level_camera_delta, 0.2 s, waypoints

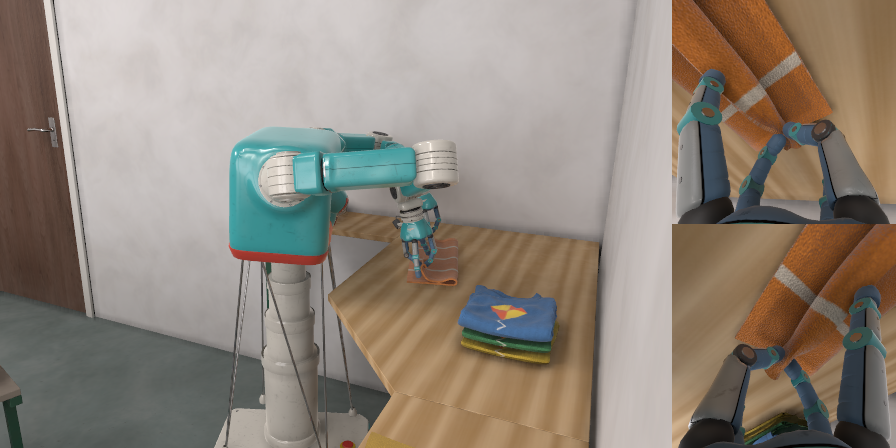R 236 517 1396, 25 97 -6, 92 -26 -31, 1, tips 0 -8 121, 84 0 118, 0 7 120, -75 0 122. L 300 515 1690, 25 97 -4, -96 25 9, 1, tips 0 8 121, 76 0 122, 0 -6 120, -81 0 120. Base. Camera 564, 0 28 96, 100 0 0

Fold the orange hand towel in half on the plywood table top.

R504512499500500501499t500522483i500500501m500472476r500500500 L505513500500500501499t500479484i500500500m500528476r496500497 B500500501
